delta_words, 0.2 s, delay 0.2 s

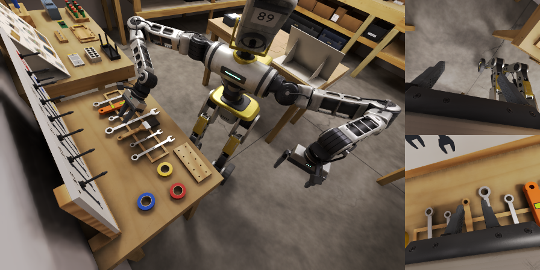R -259 653 555, -51 75 -43, -64 0 77, 36. L 413 549 280, 0 100 0, -82 0 58, 110. Base. Camera 760, 12 79 60, 99 -16 0

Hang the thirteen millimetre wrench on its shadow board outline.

R right 94 down 14 near 31 tipaway 14 tipright 17 L right 0 B500500500
